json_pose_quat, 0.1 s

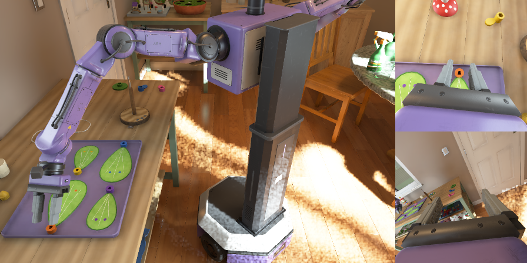R 303 -361 993, 72 69 -7, 64 -71 -29, 94. L 3 871 840, -44 49 -76, 75 67 0, 38. Base. Camera -678 894 1507, 62 -52 -58, -65 -76 -1
{"right": {"position": [0.303, -0.361, 0.993], "rotation": [0.342, -0.712, -0.169, -0.590], "gripper": 0.094}, "left": {"position": [0.003, 0.871, 0.840], "rotation": [0.319, -0.384, -0.855, -0.141], "gripper": 0.038}, "base": [0.000, 0.000, 0.000]}

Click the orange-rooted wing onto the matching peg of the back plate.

{"left": {"position": [0.003, 0.871, 0.825], "rotation": [0.318, -0.382, -0.855, -0.145]}}
